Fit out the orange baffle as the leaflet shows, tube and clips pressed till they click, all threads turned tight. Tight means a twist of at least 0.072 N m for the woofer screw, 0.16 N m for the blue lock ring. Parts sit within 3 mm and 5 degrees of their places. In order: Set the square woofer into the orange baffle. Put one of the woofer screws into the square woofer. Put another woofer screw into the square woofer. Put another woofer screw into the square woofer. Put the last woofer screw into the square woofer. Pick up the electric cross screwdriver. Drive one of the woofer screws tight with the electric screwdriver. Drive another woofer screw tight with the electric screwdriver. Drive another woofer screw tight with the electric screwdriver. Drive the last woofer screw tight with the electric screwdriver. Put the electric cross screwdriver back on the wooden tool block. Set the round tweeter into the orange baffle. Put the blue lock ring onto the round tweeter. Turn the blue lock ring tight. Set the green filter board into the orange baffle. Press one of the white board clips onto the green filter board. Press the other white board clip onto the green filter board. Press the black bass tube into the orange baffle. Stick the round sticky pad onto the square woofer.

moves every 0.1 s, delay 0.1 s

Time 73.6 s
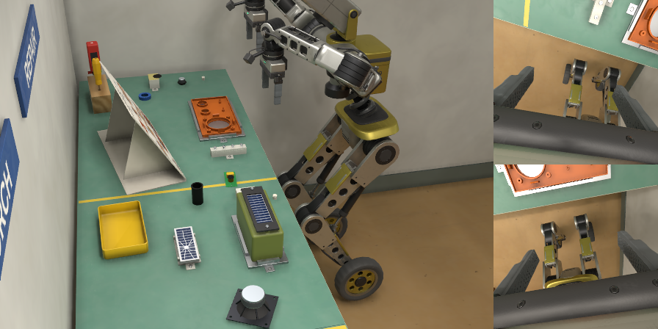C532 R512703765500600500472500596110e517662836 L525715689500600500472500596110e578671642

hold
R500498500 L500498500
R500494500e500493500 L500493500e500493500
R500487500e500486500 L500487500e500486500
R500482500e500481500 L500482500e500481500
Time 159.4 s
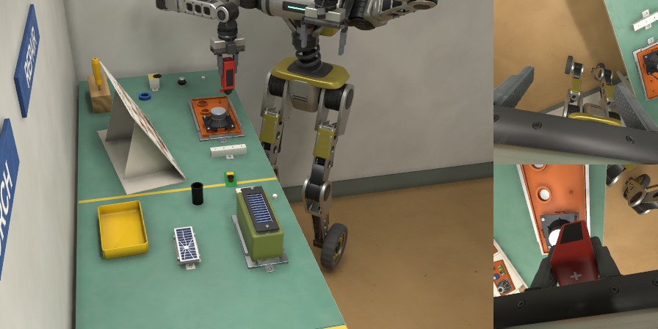C532 R489721745500600500593500537042e434669792 L563676688500600500412500547110e634633693

R494483500500501500500
R482485500500502500500
R469490500500503500500
R464495496500504500500
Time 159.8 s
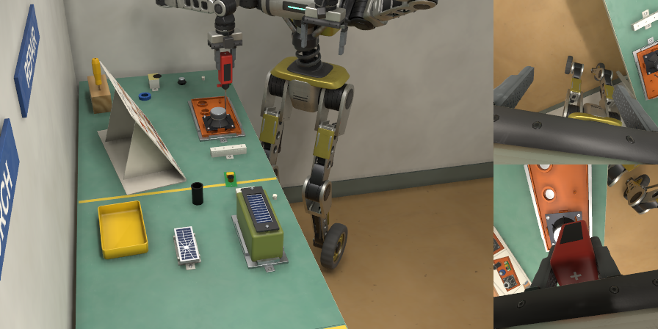C532 R485716745499600500593501536042e434667795 L563676688500600500412500547110e634633693

R465499490500504500500
R472501488500503500500
R480501491500502501500
R490500495
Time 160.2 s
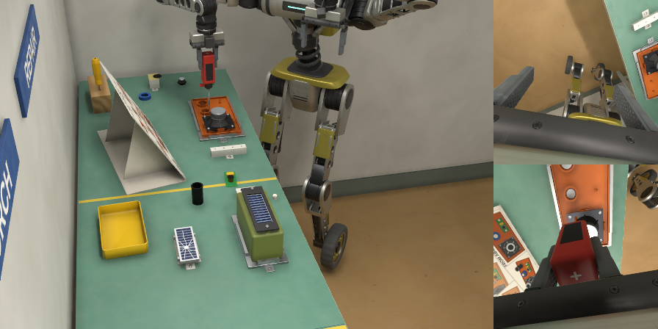C532 R470715741500600500595500530042e433667803 L563676688500600500412500547110e634633693

hold
hold
hold
R500505500
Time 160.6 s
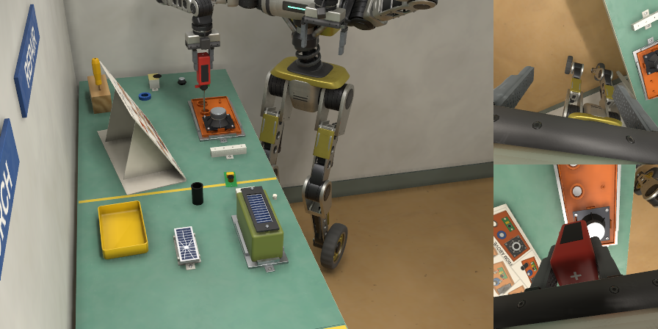C532 R468715740499600500596501530042e433668803 L563676688500600500412500547110e634633693

R500510500e500500502
R500511500500500499500
R500509500
R500508501
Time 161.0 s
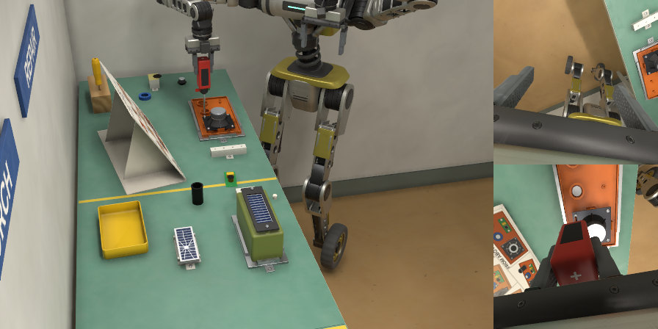C532 R468720740500600500595500530042e433668803 L563676688500600500412500547110e634633693

R501507500
R501507500
R500507500
hold
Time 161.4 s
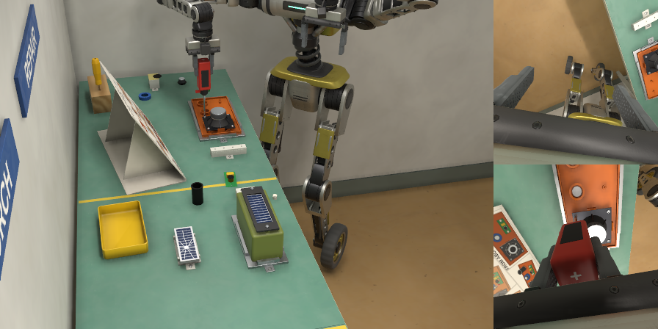C532 R468720740499600500595501530042e433669803 L563676688500600500412500547110e634632692

hold
hold
hold
hold
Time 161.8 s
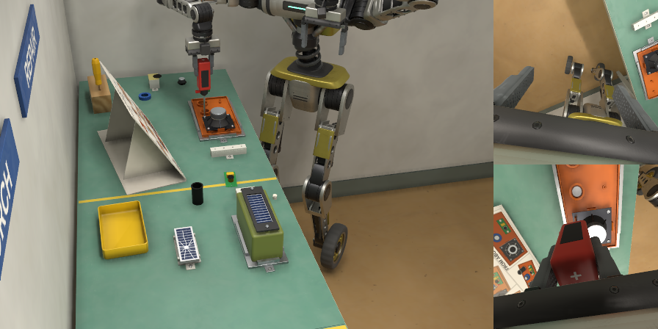C532 R468721740500600500595500530042e433669803 L563676688500600500412500547110e634633692

hold
hold
hold
R500506500
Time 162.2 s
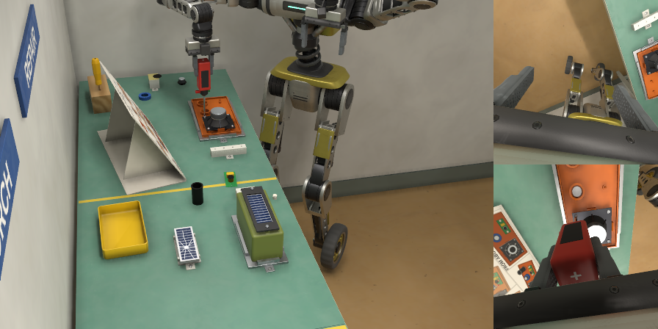C532 R468721740500600500595500530042e433669803 L563676688500600500412500547110e634633692

hold
R500506500
hold
R500506500
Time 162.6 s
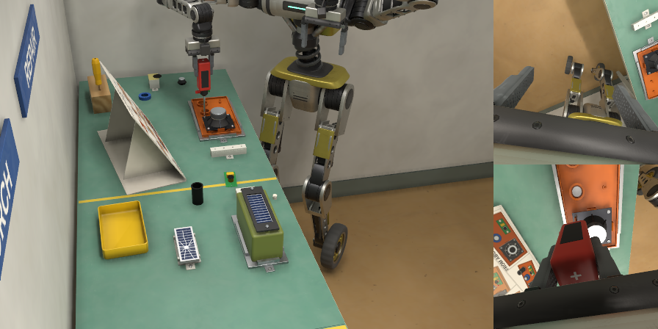C532 R468721740500600500595500530042e433669803 L563676688500600500412500547110e634633692

hold
hold
R500506500
hold
